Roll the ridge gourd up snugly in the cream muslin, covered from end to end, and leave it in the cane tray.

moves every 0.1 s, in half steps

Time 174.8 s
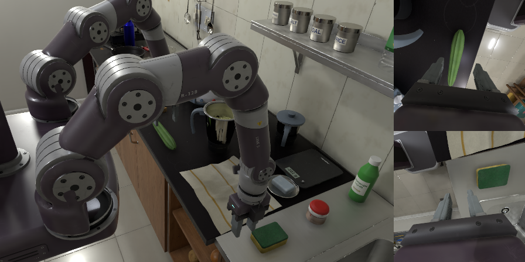C535 R542672381500600500590500545038e515550368 L479671509501600499411500453071e456553482

hold
hold
hold
hold
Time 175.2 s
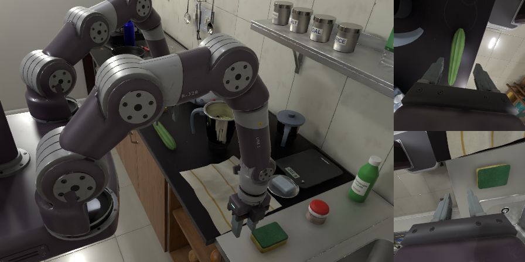C535 R542672381500600500590500545038e515550368 L479671509500600500411500454071e457553482

L499498497
hold
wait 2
L495520515500500500497
L489544533
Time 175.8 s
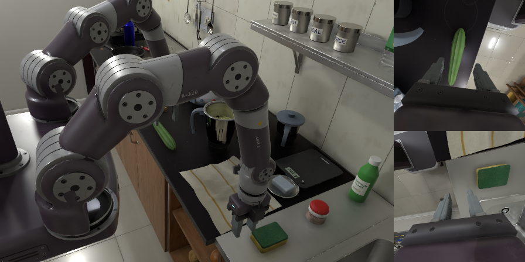C535 R542672381500600500590500545038e515550368 L479671509500600500411500454070e457555483

L486564544500502500500
L485572546
L489570533
L493562515
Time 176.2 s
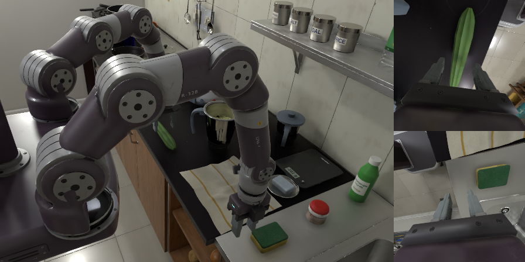C535 R542672381500600500590500545038e515550368 L477687519500600499411499454068e456569490

L497556503503500499497
L498550499
L499530497
hold
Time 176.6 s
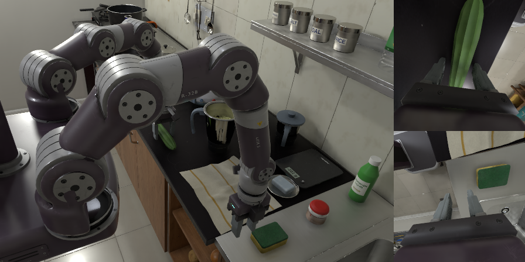C535 R542672381500600500590500545038e515550368 L476697519500600499411499454065e456579491

hold
L498498499500500500494
hold
L498498499500500500494
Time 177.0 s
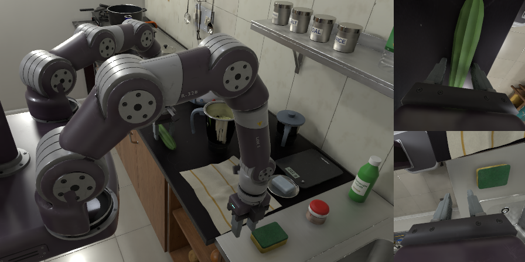C535 R542672381500600500590500545038e515550368 L476697519500600499411499454059e456579491

hold
L499496497501500498494
hold
L499498497500500500494
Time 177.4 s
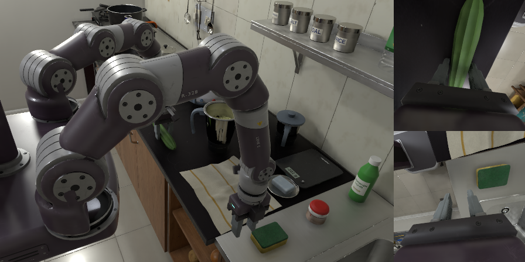C535 R542672381500600500590500545038e515550368 L476697519500600500411500454047e456579491

hold
L498498499500500500494
hold
L499494497
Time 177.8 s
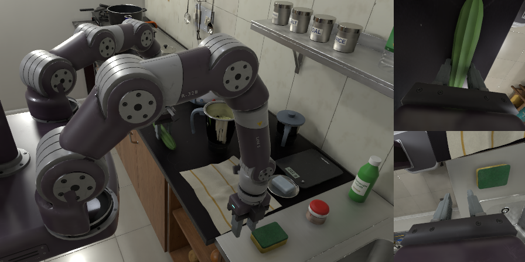C535 R542672381500600500590500545038e515550368 L476697519500600499411500454039e456579491

L499474497
L500450496500500500494
L504432482
L509428462
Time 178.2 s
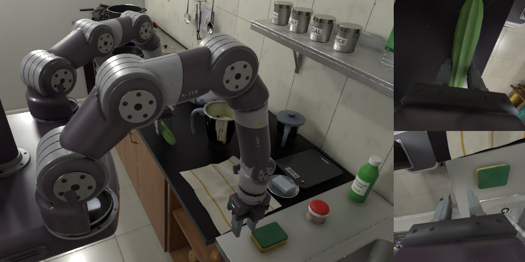C535 R542672381500600500590500545038e515550368 L477689518500600500411500454039e456571490

L516442437
L522460420499502502500
L520474423
L515482439
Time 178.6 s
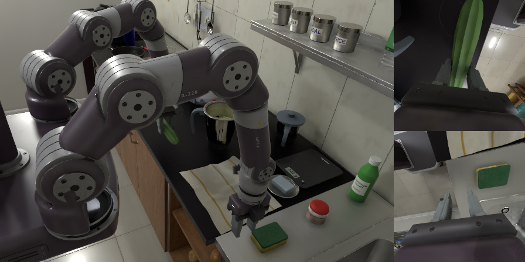C535 R542672380500600500590500545038e515550368 L480680504500600500411500455039e460560482

L507488466
hold
hold
L498498499
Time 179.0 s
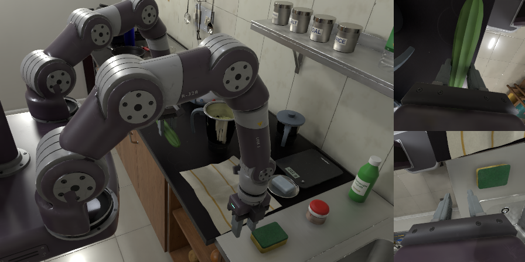C535 R542672381500600500590500545038e515550368 L481679500500600499411499455039e462558479

L501498494
L513498473
L525500450
L537502425
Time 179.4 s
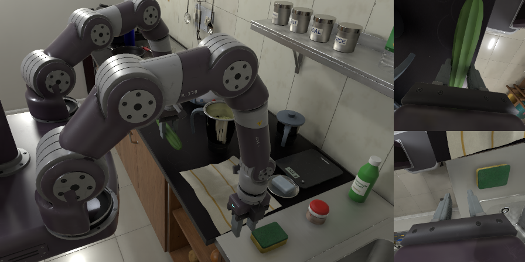C535 R542672381500600500590500545038e515550368 L484679495499600500411499455039e464558476

L544502410
L549502404501500498500
L550502402
L550502402
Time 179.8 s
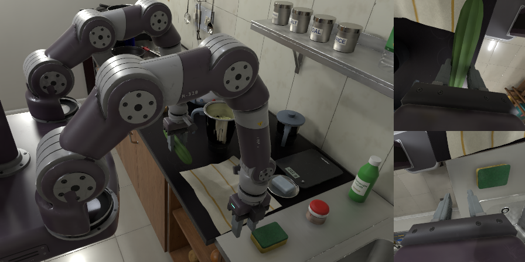C535 R542672380500600500590500545038e515550368 L494680476500600501411500455039e474557463

L549502404
L550502402
L553504405
L565508413
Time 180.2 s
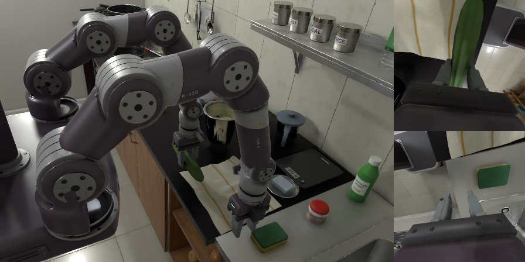C535 R542672380500600500590500545038e515550368 L505682456500600500411500455039e481559448

L577514425
L587518446
L596524465
L601526481
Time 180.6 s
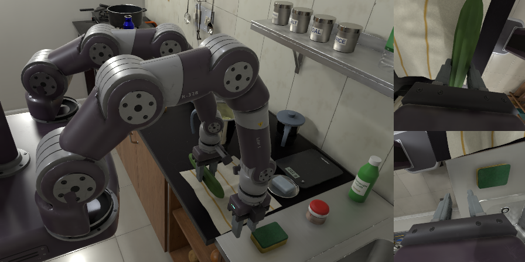C535 R542672380500600500590500545038e515550368 L520685444499600500411499455039e487569438

L598528493
L578528499
L549530499
L524532500
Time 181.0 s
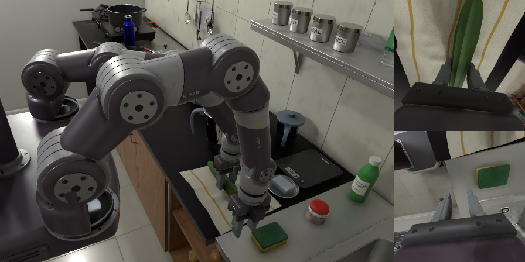C535 R542672380500600500590500545038e515550368 L539692442499600500411499455039e490585436

L508532502
L499520502
hold
hold
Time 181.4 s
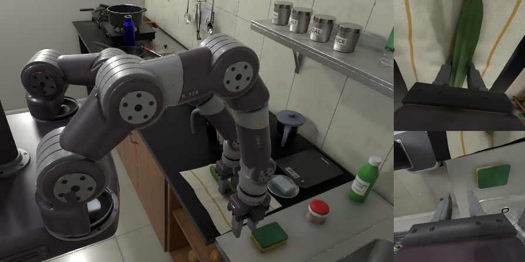C535 R542672380500600500590500545038e515550368 L540697442500600500411500455039e491590436

L497500501500500500519
hold
hold
hold
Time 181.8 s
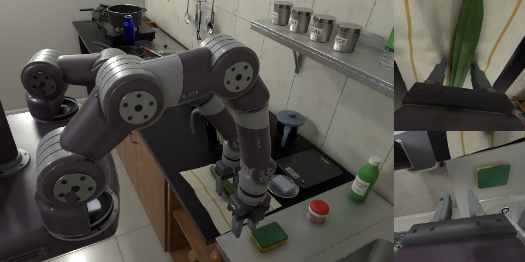C535 R542672380500600500590500545038e515550368 L540697442500600500411500455058e490591436

L497494501
L497472501
L495450502500500500497
L478440510
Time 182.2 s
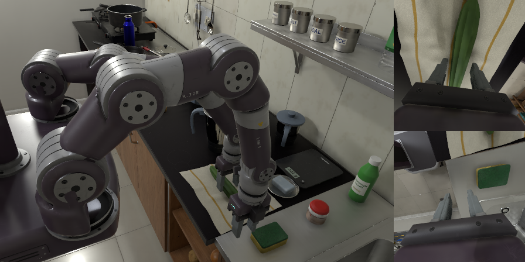C535 R542672380500600500590500545038e515550368 L540692442500600500411500455055e490585436

R497500503 L456446519500500500495
R490512517 L430470532
R480526537 L413494541501500503495
R474542556 L403508548
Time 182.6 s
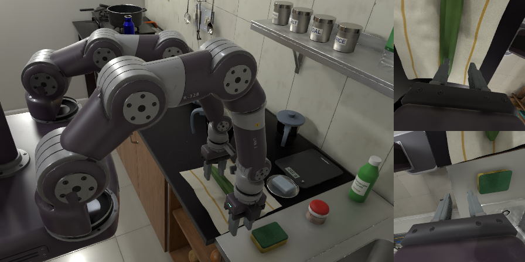C535 R540675384500600500590500545038e515553371 L527686448501600500411501455045e487572441

R468552569 L403508548499500502495
R465558574 L404508546
R464556572 L407510543
R470546559 L428518533
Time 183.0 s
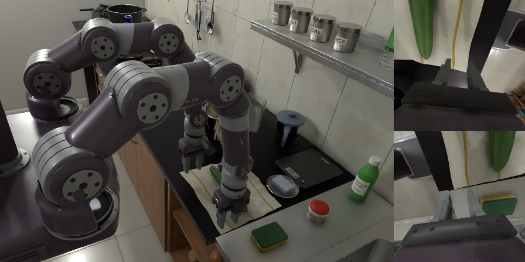C535 R533688400500600499590500545038e513564384 L506689459500600499411500455040e483566450

R478532543 L456524519
R488518525 L479518508
R496506509
hold
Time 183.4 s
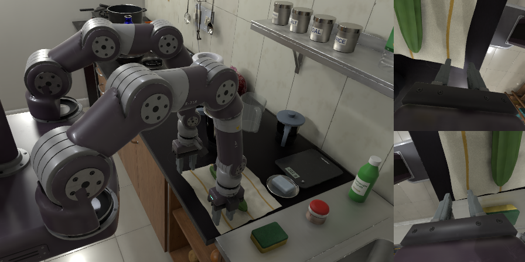C535 R531692405500600500590500545038e512569388 L502692461500600500411500455040e482568453

hold
R503510497 L506504501
R510522498 L516512503
R512528499 L516520503
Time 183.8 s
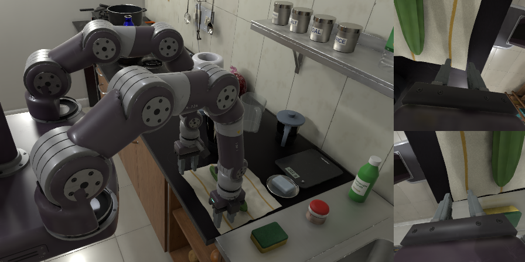C535 R532695404500600500590500545038e513571388 L505694461500600500411500455040e482570453

R507524499 L511518501
R501514498 L504510500
L500502500501500498500
hold
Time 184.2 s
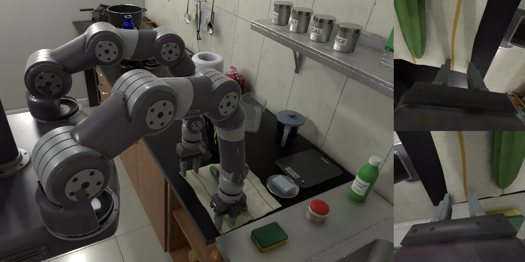C535 R533698404500600500590500545038e514574388 L506696462500600500411500455040e483573453

hold
R498500499
R498504499 L498502499
R498508499 L498508499
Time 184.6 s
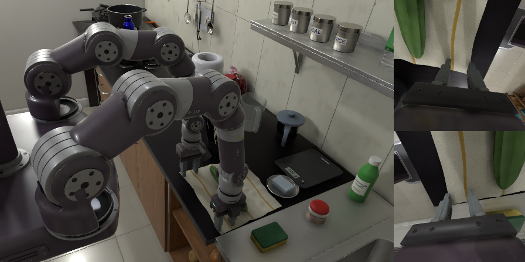C535 R533698404500600500590500545038e514575388 L506696462500600500411500455040e483573453

R498508499 L498510499
R498508499 L498508499
R498498499 L498496499
hold
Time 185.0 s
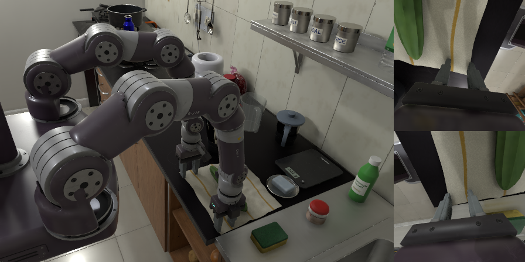C535 R533699404500600500590500545038e514576388 L506697462500600500411500455040e483575453

hold
hold
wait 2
L499500497
R498502499 L499504497
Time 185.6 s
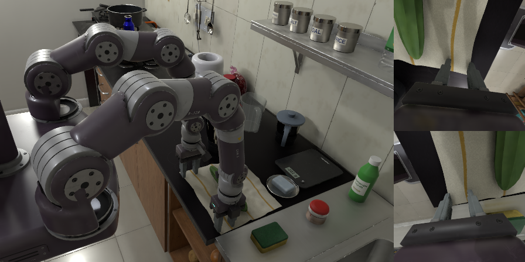C535 R533699404500600500590500545038e514576388 L506698462500600500411500455040e483574453

R498506499 L498508499
R498508499 L498508499
R498506499500500500493 L498508499500500500493
hold
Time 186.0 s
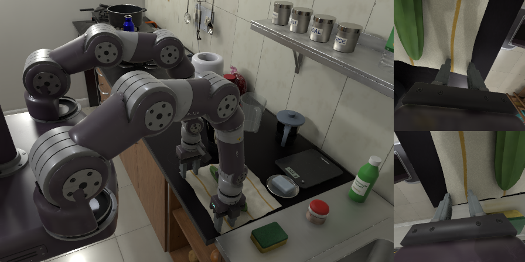C535 R533699404500600500590500545037e514576388 L506698461501600500411501455039e483575453

R500504500500500500493 L498506499499500502493
R500504500500500500493
R498506499500500500493 L496506498500500500493
R498504499500500500493 L496504498
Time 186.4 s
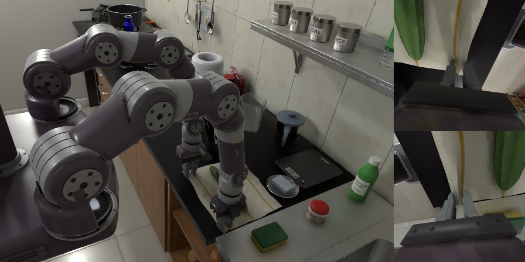C535 R533699404500600500589500545020e514576388 L506698462500600500411501455021e483575453

R498504499500500500493 L496504498500500500493
R498504499500500500493
R497504497500500500495 L496504498499500502494
R497504497500500500496
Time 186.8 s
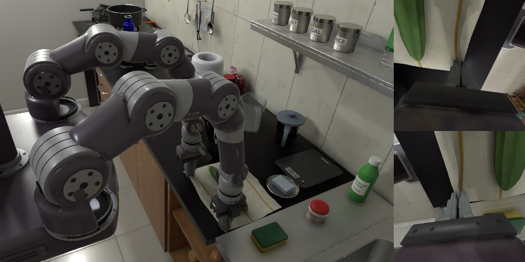C535 R533699404500600500589500545008e514576388 L506698462500600500411500455007e483575453

R497504497500500500497 L496504498500500500497
hold
R496506498500500500497 L496506498500500500497
hold
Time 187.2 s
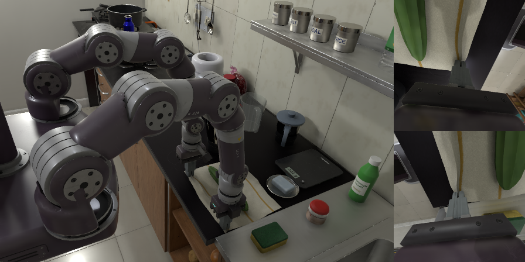C535 R533699405500600500589500545002e514576388 L506698462501600500411501455002e483575453

R496504498
L496504498
hold
hold
R485496491498500504500
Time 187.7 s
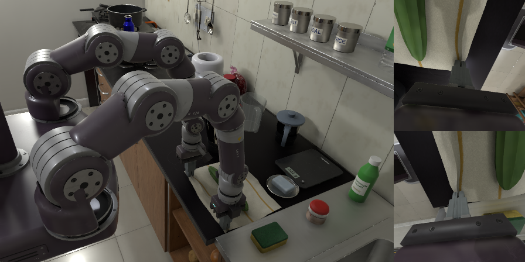C535 R533699405500600500589500545002e514576388 L506698462500600500411501455002e483575453

R472488485496498509500 L495504497
R463482480495498511500 L484496492497502505500
R457484478495500511500 L471488487496502509500
R452486475496500509500 L463484480496500509500
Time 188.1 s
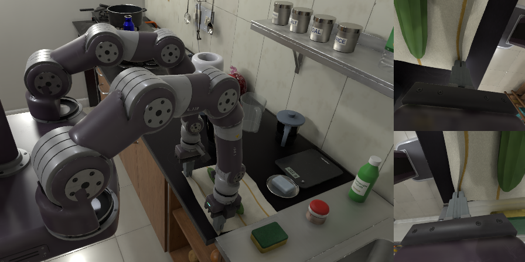C535 R527696401494600497589507545002e513572388 L503697460497600499411497455002e483574453

R448488474496500509500 L457482478496500509500
R446488473495500511500 L452486475495500511500
R450486475495500511500 L448488474493500510500
R465478481494500508500 L446490473493500510500
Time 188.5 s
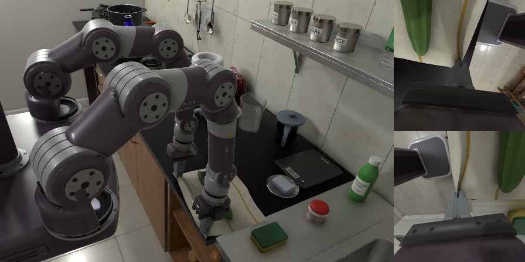C535 R516694396487599494588514545002e511569388 L494694456491599495411490456002e482570452

R486466491495500506500 L450488475496500509500
R507458503 L466478482496500509500
R525456512 L484468492497500507500
R538462518501500498500 L509460504
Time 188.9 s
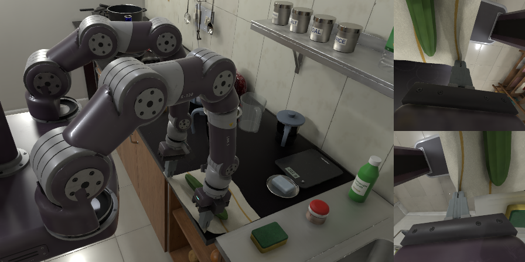C535 R516687396485598492588517545002e510562387 L487691452486599493412484456002e481566451

R545470521 L526460514
R549480523503500495500 L541464521500500500500
R548490525503500493500 L546472524502500496500
R545502523504500491500 L546484524503500495500
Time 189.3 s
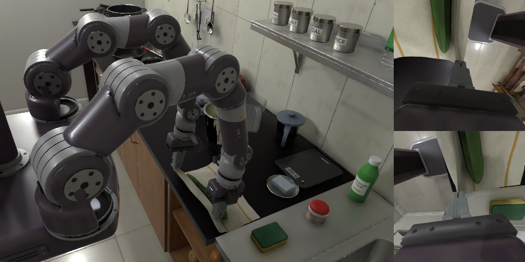C535 R527682401487599494588514545002e511561386 L495683456486599493412484456002e480561452

R545508523505500489500 L546496524504500491500
R535518519505500489500 L543508522507500490500
R530522516507500490500 L539514520508500488500
R520526509507500490500 L529520513506500487500
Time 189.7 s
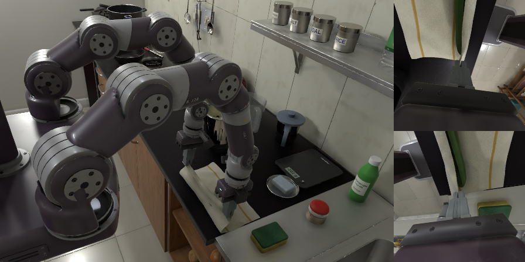C535 R535685405494600497589507545002e513566387 L504684461492600496411491455002e481564453

R511524505504500491500 L518524508506500487500
R504522502503500493500 L507524503505500489500
R500520500503500493500 L502522501504500491500
R498514499 L500512500
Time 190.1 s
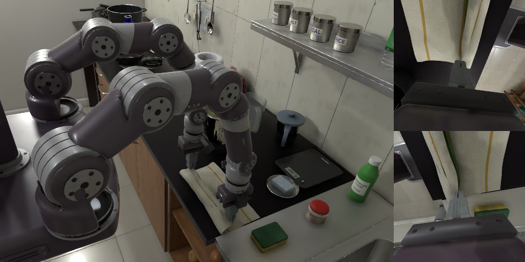C535 R537690406499600499589502545002e513570387 L507689462499600499411498455002e482568453

R496504498
hold
hold
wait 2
L497500501
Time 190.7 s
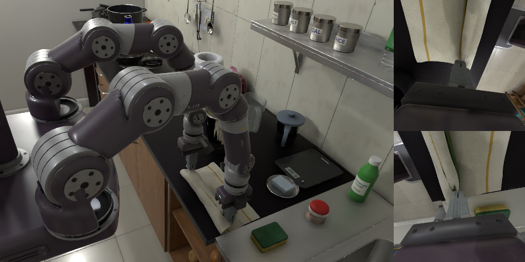C535 R537691406500600500589500545002e513570387 L507690462500600500411500455002e482568453

hold
hold
hold
hold
R498498499500500500515 L498498499500500500515
